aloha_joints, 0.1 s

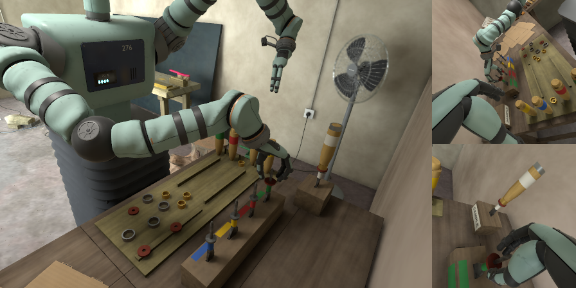R joints 70 8 -44 66 62 -80 40, 579 104 132, 1 1 -100, 76 65 1, 30, tips 13 19 105, 20 60 105, 6 61 105. L joints 139 30 139 104 38 101 2, 418 384 277, 0 0 -100, -42 91 0, 81, tips 13 10 103, 20 -89 104, 5 -89 105. Torso joints 252. Base. Camera 778 -379 491, -54 69 -48, 77 64 5
[2.434, 0.523, 2.421, 1.809, 0.669, 1.761, 0.039, 1.00, 0.013, 0.010, 0.103, 0.020, -0.089, 0.104, 0.005, -0.089, 0.105, 1.225, 0.139, -0.761, 1.157, 1.089, -1.392, 0.697, 0.37, 0.013, 0.019, 0.105, 0.020, 0.060, 0.105, 0.006, 0.061, 0.105, 0.252, 0.000, 0.000, 0.000]

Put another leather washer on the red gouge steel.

[2.435, 0.523, 2.421, 1.809, 0.669, 1.761, 0.039, 1.00, 0.013, 0.010, 0.103, 0.020, -0.089, 0.104, 0.005, -0.089, 0.105, 1.271, 0.160, -0.727, 1.208, 1.151, -1.498, 0.759, 0.52, 0.013, 0.012, 0.105, 0.020, 0.066, 0.105, 0.005, 0.066, 0.105, 0.252, 0.000, 0.000, 0.000]
